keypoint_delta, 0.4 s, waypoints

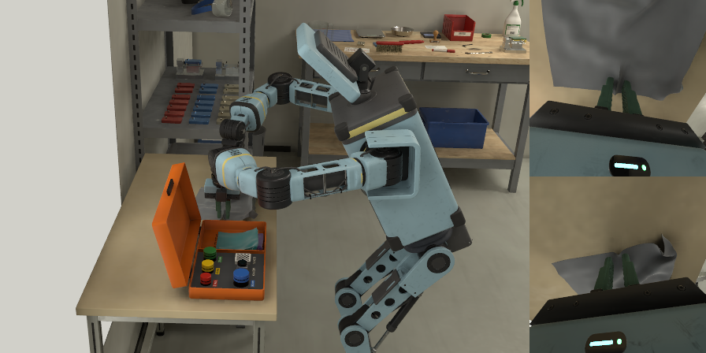R -89 1038 2176, 0 99 -14, 100 -1 -7, 17. L -108 1038 1976, 2 99 13, 100 -1 -7, 17. Base. Camera 1052, 1 41 91, 100 -3 0

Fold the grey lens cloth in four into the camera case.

R506501500509500499492500500 L505501499493500501510500499 B500500500
